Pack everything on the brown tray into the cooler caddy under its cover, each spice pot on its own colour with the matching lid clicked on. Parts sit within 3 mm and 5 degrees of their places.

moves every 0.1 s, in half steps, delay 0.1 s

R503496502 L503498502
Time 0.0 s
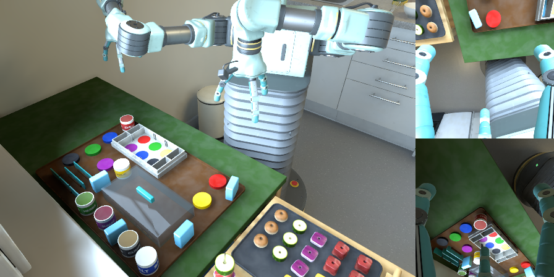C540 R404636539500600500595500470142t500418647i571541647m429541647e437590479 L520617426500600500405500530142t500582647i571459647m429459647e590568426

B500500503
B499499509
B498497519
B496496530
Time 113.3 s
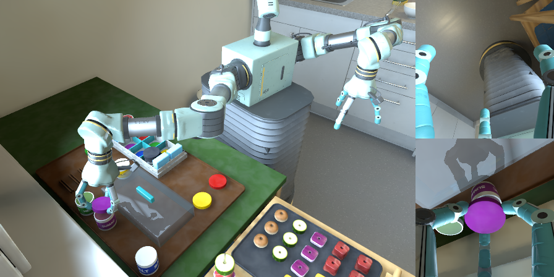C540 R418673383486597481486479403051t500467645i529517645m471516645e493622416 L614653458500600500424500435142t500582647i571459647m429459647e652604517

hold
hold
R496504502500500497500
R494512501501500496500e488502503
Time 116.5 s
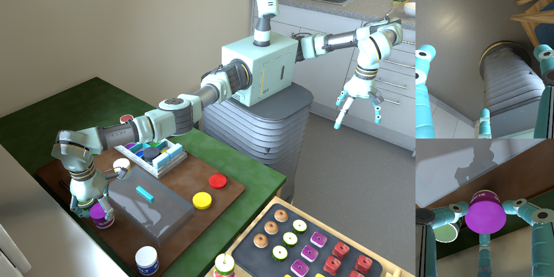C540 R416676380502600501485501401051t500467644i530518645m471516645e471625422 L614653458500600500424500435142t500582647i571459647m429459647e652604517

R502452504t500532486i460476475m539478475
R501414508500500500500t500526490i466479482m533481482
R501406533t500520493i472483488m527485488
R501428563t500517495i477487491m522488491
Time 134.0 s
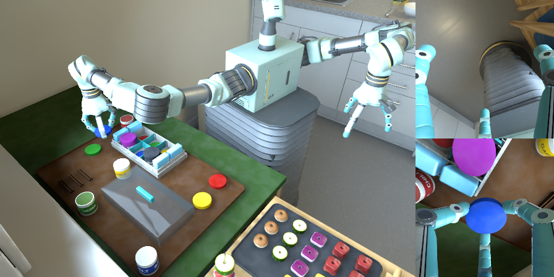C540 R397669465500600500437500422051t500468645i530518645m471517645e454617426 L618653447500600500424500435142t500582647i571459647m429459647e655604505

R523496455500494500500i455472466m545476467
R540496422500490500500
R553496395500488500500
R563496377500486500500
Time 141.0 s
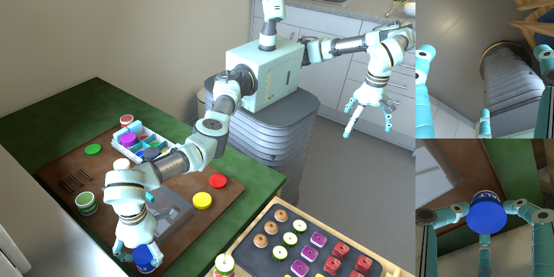C540 R453676347501600499485499401051t500469645i530518645m471517645e494629403 L618653447500600500424500435142t500582647i571459647m429459647e655604506

R495402531500498500500t500520493i472483488m527485488
R490414557500494500500t500516495i477486491m522487491
R484438583500492500500t500513496i480488493m518489493
R479460609500488500500t500512497i481490494m516490495
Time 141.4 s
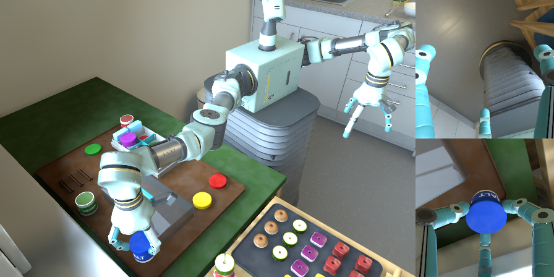C540 R452664350500600499486499401052t500468645i531518646m471517645e494622405 L618653447500600500424500435142t500582647i571459647m429459647e656604506

R476478631500486500500t500511496i483491494m515491495e579462501
R472490649500484500500i484492495m514492495e571460505
R471496657502482501500t500511497i485492496e557456510
R471500660503478500500t500510497i486493496m514493496
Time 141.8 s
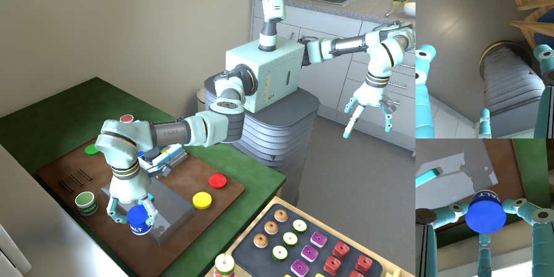C540 R449659367501600498493498400053t500467646i531518646m470517646e506616405 L618653447500600500424500435142t500582647i571459647m429459647e655604506

R470500662503478500500m513493496
R469498661503476500500
R469498661502476501500
R467498659502476501500i487493496
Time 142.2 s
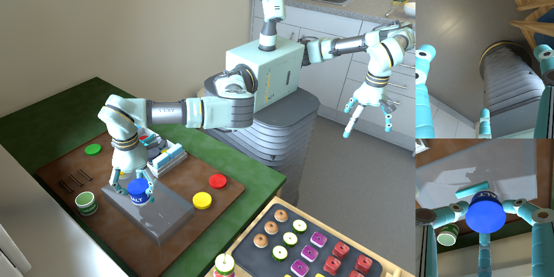C540 R444660391501600498504498400053t500467646i531518646m470517646e511608407 L618653447500600500424500435142t500582647i571459647m429459647e655604505

R470498659502476501500
R467498659502476501500
R468498658502476501500e457442535
R467498659503478500500
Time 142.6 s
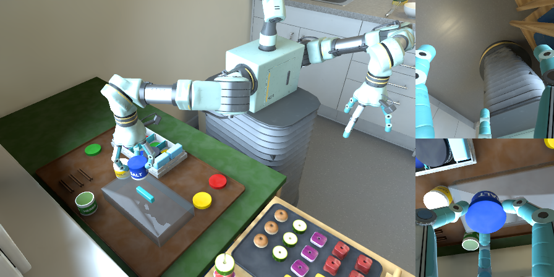C540 R439660415501600498517498401053t500467646i531518646m470517646e507600411 L618653447500600500424500435142t500582647i571459647m429459647e655604505

R468498658503478500500
R469500656503480500500
R472504646500482500500
R478516621500484500500
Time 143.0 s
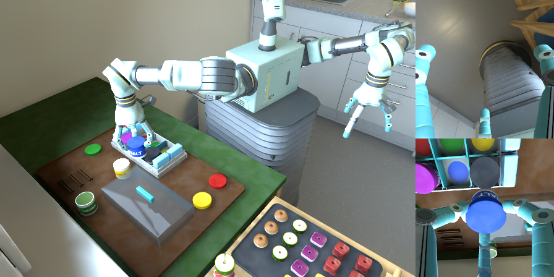C540 R433660439501600499528499404053t500467646i531518646m470517646e498591418 L618653447500600500424500435142t500582647i571459647m429459647e655604505

R485526588500486500500
R491524553
hold
hold
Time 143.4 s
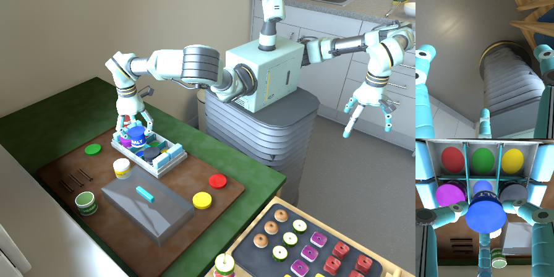C540 R430663454501600498536498407053t500467646i531518646m470517646e489587423 L618653447500600500424500435142t500582647i571459647m429459647e655604505

R501498506502500501500
hold
hold
R500506500504500498500
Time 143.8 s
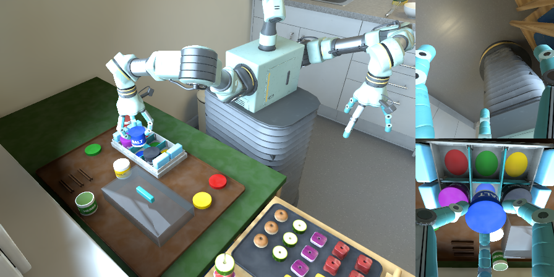C540 R430664455501600499536499407053t500467646i531518646m470517646e488587423 L618653447500600500424500435142t500582647i571459647m429459647e655604505

R501516498506500495500i488492496m512493496
R501542498506500495500
R502566501
R500574503
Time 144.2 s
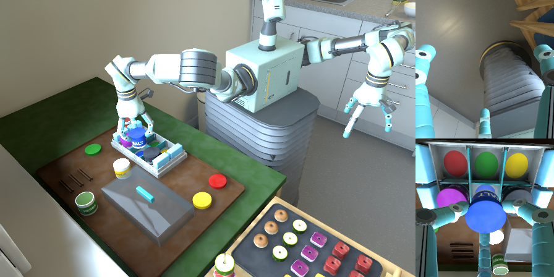C540 R430666455502600502536501407053t500467646i532518646m470517646e487590422 L618653447500600500424500435142t500582647i571459647m429459647e655604505

R500564503
R500542503
R502520504500500500500
hold
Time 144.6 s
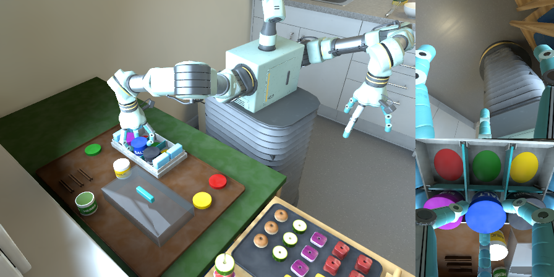C540 R430677455503600503536501407053t500467646i532517646m470517646e484595419 L618653447500600500424500435142t500582647i571459647m429459647e655604505

R500500503
hold
hold
hold
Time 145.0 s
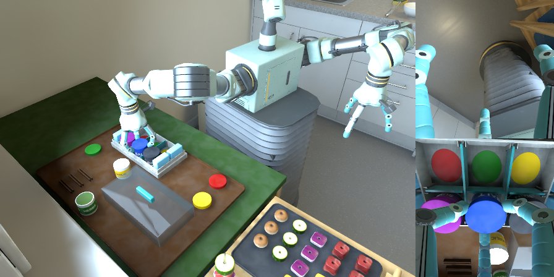C540 R430678455503600503536501407053t500467646i532517646m470517646e484596418 L618653447500600500424500435142t500582647i571459647m429459647e655604505

hold
R499496502
R499498502
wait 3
R500498503
R500500503
R500500503499500502500
Rt500508498i490494498m509495498
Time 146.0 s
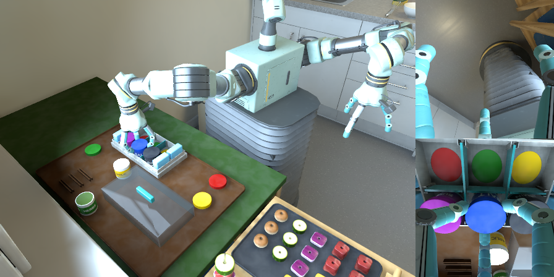C540 R430679455503600503536501407053t500467646i532517646m470517646e483596418 L618653447500600500424500435142t500582647i571459647m429459647e655604505

R502498501t500503499i497498499m503498499
Rt500499500i501500500m499500500
R503498502t500498500i502501500m498501500
R503496502t500499500i500501500m499500500
